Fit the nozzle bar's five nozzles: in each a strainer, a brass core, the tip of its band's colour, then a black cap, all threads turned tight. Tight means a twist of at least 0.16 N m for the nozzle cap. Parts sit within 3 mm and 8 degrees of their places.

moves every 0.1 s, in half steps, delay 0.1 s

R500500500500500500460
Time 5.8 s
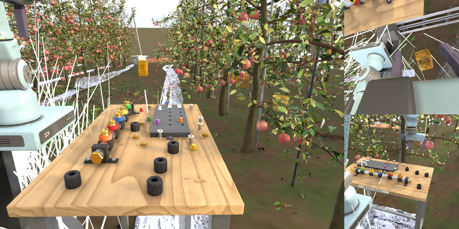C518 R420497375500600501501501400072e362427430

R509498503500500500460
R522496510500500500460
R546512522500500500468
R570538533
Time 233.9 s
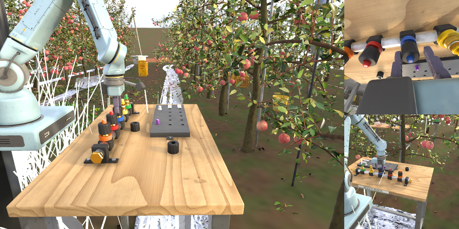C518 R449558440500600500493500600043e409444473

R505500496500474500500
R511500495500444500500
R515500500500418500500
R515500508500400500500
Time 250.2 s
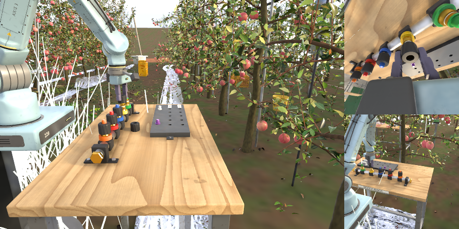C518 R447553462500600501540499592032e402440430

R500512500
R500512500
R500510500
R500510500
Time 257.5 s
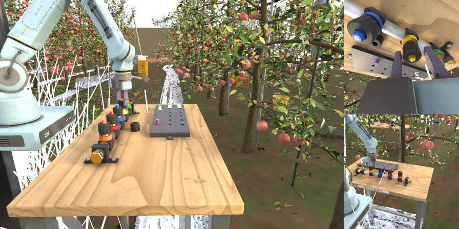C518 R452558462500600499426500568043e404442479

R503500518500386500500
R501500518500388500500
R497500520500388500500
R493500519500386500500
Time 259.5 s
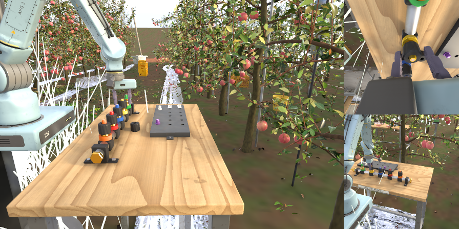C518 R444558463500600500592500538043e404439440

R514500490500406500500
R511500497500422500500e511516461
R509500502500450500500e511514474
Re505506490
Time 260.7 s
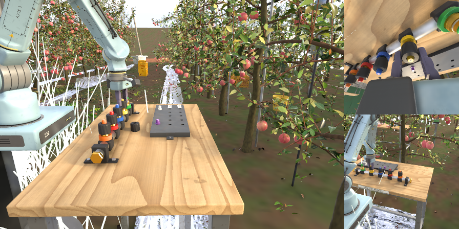C518 R447558462500600500536500593032e406443430

R498500501501510502490
R494500502500536500500
R493500504500564500500
R490500509500590500500
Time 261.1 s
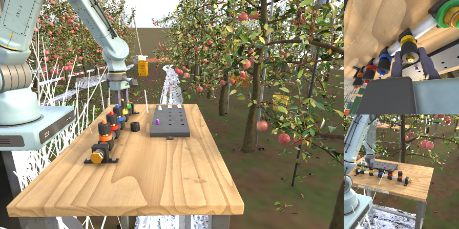C518 R446558462500600500552500585032e406442431

R491500511500606500500
R492500515500612500500
R496500516500614500500
R499500517500616500500
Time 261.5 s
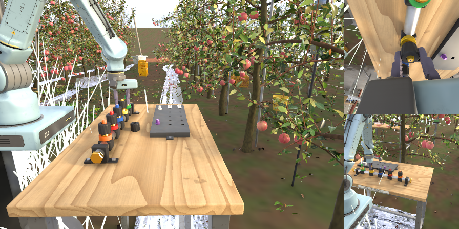C518 R445558464499600500597501523032e405440440

R503500516500614500500
R506500515500614500500
R508500514499614498500
R512500511499614498500
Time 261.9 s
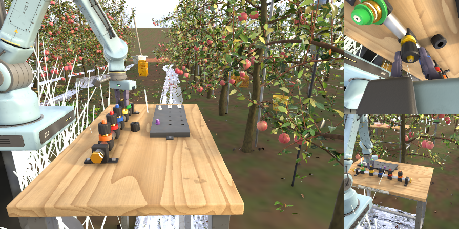C518 R445558468499600500581501441032e404438449

R513500509500614500500
R516500506499614498500
R516500504499612498500
R516500499500614500500
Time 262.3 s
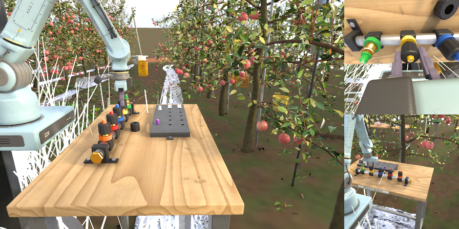C518 R448558469500600500509500400032e404438458

R515500495500614500500
R514500492499614498500
R514500490500614500500
R511500486500614500500
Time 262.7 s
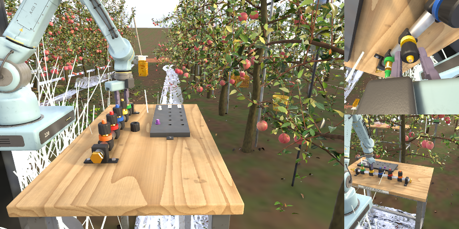C518 R451558468500600500430500428032e404439465

R508500485499614498500
R504500484500614500500
R501500483500614500500
R497500484499612498500
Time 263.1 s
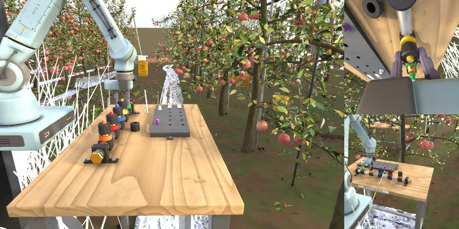C518 R453558465500600500400500506032e404441472

R494500485500614500500
R492500486500612500500
R488500489498608501500
R489500493500590500500
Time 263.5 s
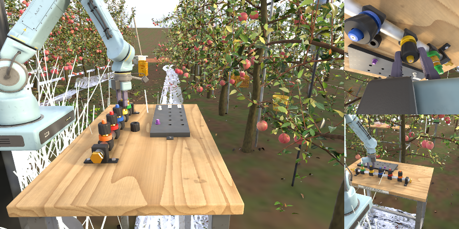C518 R451558462500600500438500579032e404442480

R493500496500564500500
R495500497500532500500
R499500498500510500500
hold
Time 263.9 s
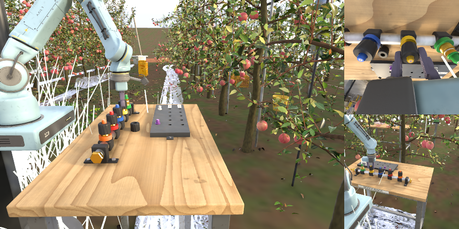C518 R450558461500600500474500597032e403444485

hold
R500500500500500500511
hold
R500500500
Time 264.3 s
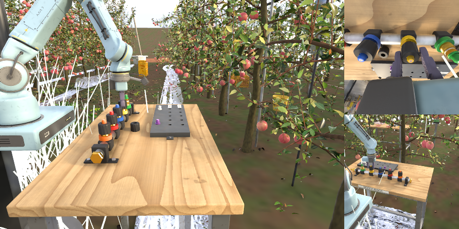C518 R450558461500600500475500597040e403444485

hold
R502500499500490500500
R508500498500464500500
R512500498500436500500
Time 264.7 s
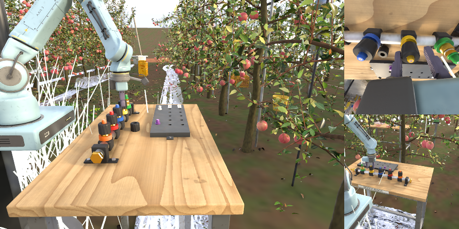C518 R450558461500600500468500595043e403444485

R514500504500410500500
R514500511500392500500
R511500516500388500500
R508500519500386500500
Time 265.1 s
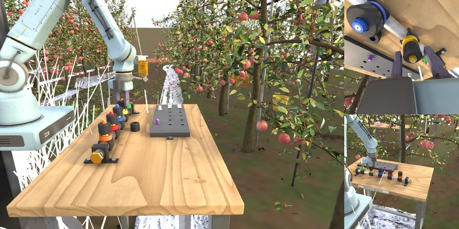C518 R453558462500600500415500552043e404442478

R504498520500386500500
R500500521498386501500
R496500520500388500500
R491500517500386500500
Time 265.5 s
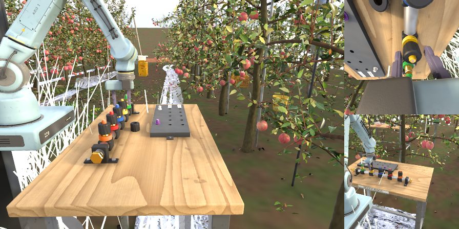C518 R453558467500600499405500470043e405441472

R488500514500386500500
R485500513500386500500
R482500510500386500500
R480500504500386500500
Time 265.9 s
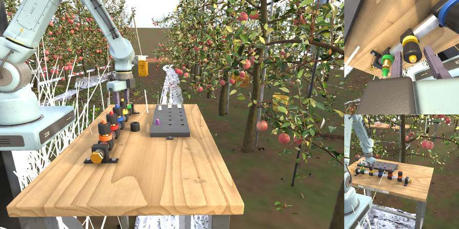C518 R451558470500600500460500408043e405440465

R481500499498386501500
R480500497498386501500
R481500493500386500500
R484500488501388502500
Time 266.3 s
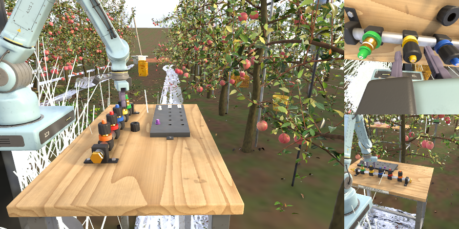C518 R446558470500600500544500410043e404438458

R487500485501386502500
R489500484500386500500
R492500481500386500500
R498500480500386500500
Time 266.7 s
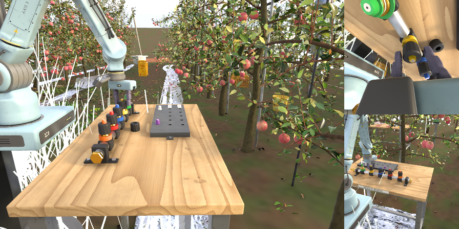C518 R444558467500600500597500475043e404438449

R503500480500388500500
R505500482500388500500
R509500483500390500500
R512500486501396502500
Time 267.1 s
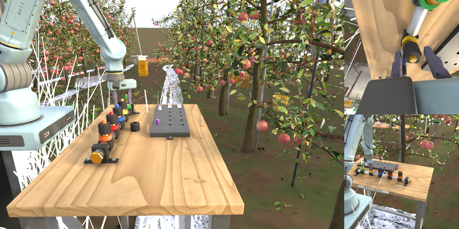C518 R444558463500600500583500556043e404440439

R515500494501412502500
R512500498500432500500
R507500502500464500500
R502500501500488500500
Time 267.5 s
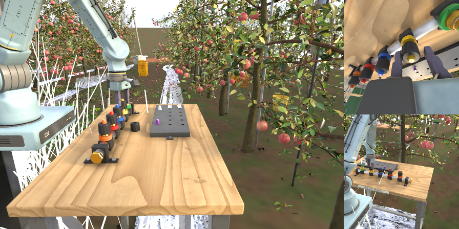C518 R447558461500600500538500593043e406442431

hold
hold
R500500500500502500482
hold
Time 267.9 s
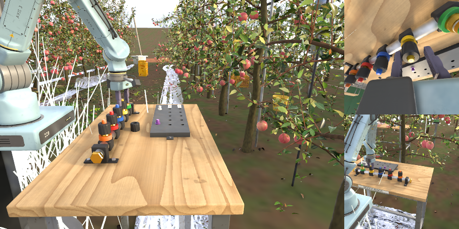C518 R447558461499600500536500593043e407443430

hold
hold
hold
hold
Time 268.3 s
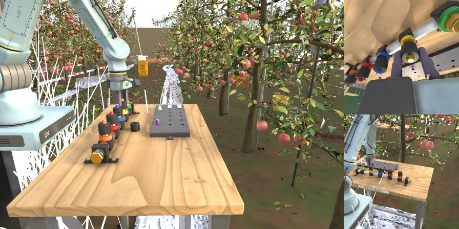C518 R447558462500600500536500593033e407443431

R498500501500506500490
R496500501500532500500
R493502504500562500500
R490502509500588500500
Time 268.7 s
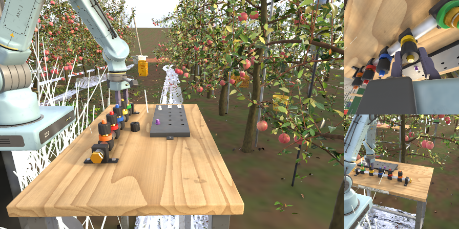C518 R447558462500600500551500586033e406442432

R491502511500606500500
R492502515500614500500
R494502516500614500500
R499502517500612500500
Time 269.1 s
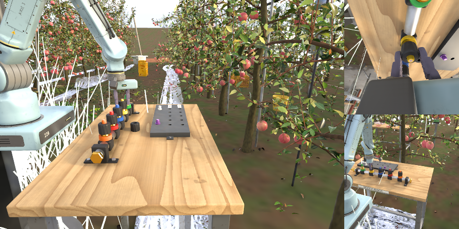C518 R445558464499600500597501525033e405440440

R503502516499616498500
R506502515499614498500
R508502514500614500500
R512502513499614498500
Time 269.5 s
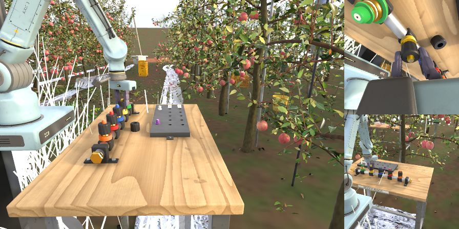C518 R445558468499600500582501443033e404438450

R516502510499616498500
R516502506500614500500
R518502503500614500500
R518502499499614498500
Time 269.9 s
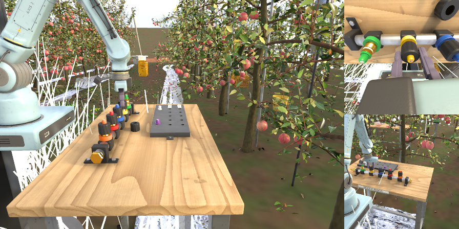C518 R448558469499600500511500401033e404439458

R517502495499614498500
R516502491500614500500
R514502490500614500500
R511502486500616500500
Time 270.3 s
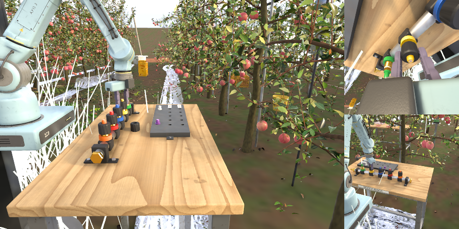C518 R451558468500600500432500427033e404440466

R508502485500614500500
R505502482500614500500
R501502483500614500500
R497502482500614500500e497506530
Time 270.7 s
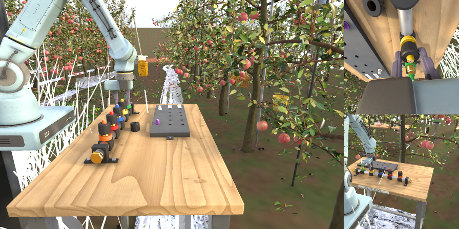C518 R453558465500600500400500504033e405441473

R493502483500614500500e497506530
R492500486498614501500e496508535
R488500489498608501500e494510537
R489500491500592500500e494510535
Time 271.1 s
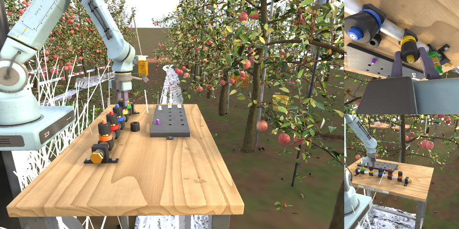C518 R451558462500600499437500578033e404443480

R492500494500568500500e496508528
R495500497500536500500
hold
hold
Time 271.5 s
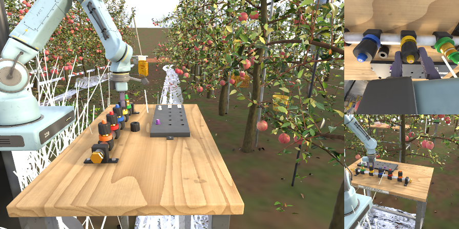C518 R450558461500600500474500597033e403444485

R500500500500500500511
hold
hold
hold
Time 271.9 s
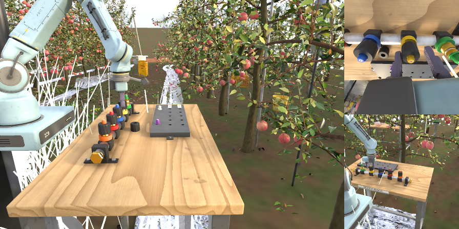C518 R450558461500600499474500597044e403444485

R502500499500492500500
R506500498500468500500
R512500498500440500500
R513500502500414500500
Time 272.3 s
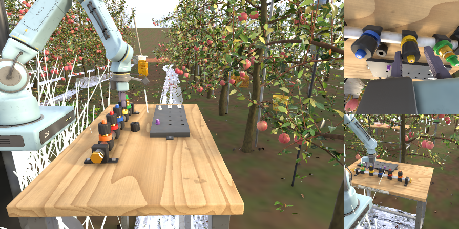C518 R451558461500600499459501591044e403444484

R514500511500398500500
R511500516500392500500
R509500516500390500500
R505500517500390500500
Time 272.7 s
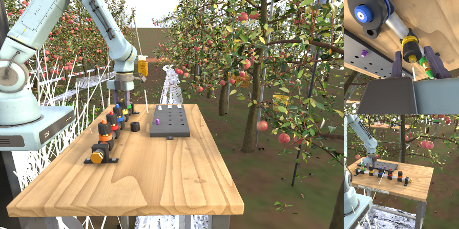C518 R453559463500600500407500537044e405442477

R501500518500392500500
R496500520500390500500
R493500519500390500500
R488500516500390500500
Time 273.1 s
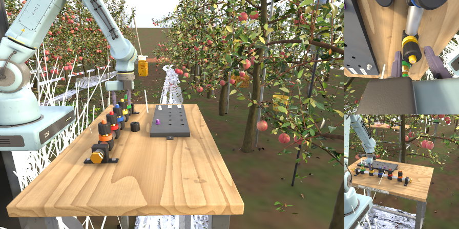C518 R453559467500600500410500457044e405441470

R487500512498392501500
R484500509498390501500
R481500508500390500500
R480500504500390500500
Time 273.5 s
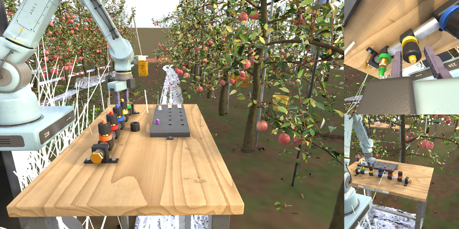C518 R450559470500600499471499404044e405440464

R481500499500392500500
R482500495501390502500
R483500491501390502500
R484500488500390500500
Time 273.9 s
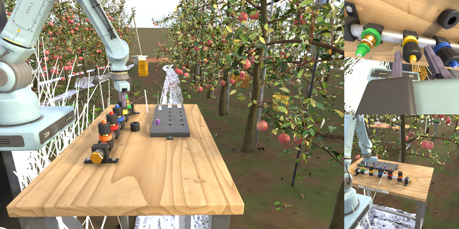C518 R446559470499600500550500413044e404438457

R488500487500390500500
R490500482500390500500
R494500481500390500500
R499500482500390500500
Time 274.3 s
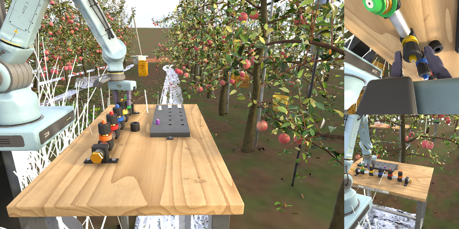C518 R444559466499600500598500478044e404438448

R503500482500390500500
R507500481500390500500e509512445
R510500484500396500500
R514502490500412500500
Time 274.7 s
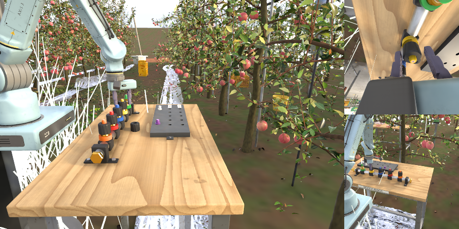C518 R444558463500600500582500557044e405440438

R511500497500432500500
R506500500500464500500
hold
hold
